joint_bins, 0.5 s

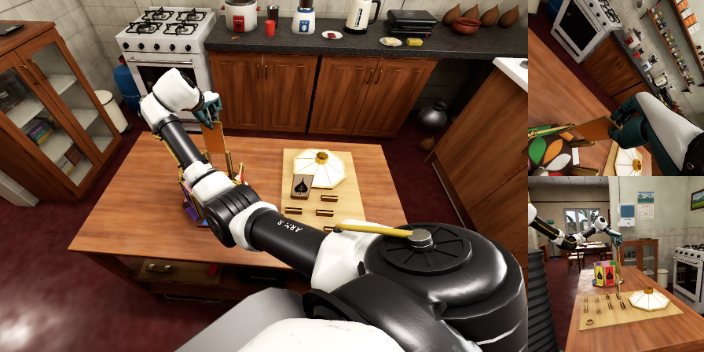R joints 49 -8 63 -40 -84 30, 643 -257 1079, -6 -22 -97, 81 -58 8, 0, tips 15 37 124, 24 53 125, 6 52 125, -10 42 56, -22 42 51. Torso joints 444. Base. Head -35 50. Camera 56 -47 1542, 52 -37 -77, -58 -82 0

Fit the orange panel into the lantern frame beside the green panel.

110 130 106 124 160 152 0 128 128 128 128 128 128 128 128 128 128 128 128 128 128 128 128 128 128 128 128 128
